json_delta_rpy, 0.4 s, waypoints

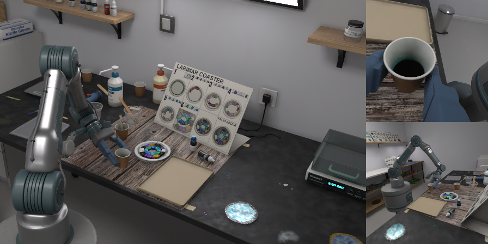R 445 -75 60, -40 -74 -55, -87 50 -4, 52. Base. Camera -878 -606 1034, 85 18 -49, 24 -97 5

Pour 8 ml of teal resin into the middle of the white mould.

{"arm": {"position": {"x": 62.1, "y": -10.7, "z": 9.8}, "rotation": {"roll": 10.3, "pitch": -5.8, "yaw": -0.6}, "grip": 0.57}, "base": {"forward": 0.1, "left": 1.0, "turn_left": 0.0}}
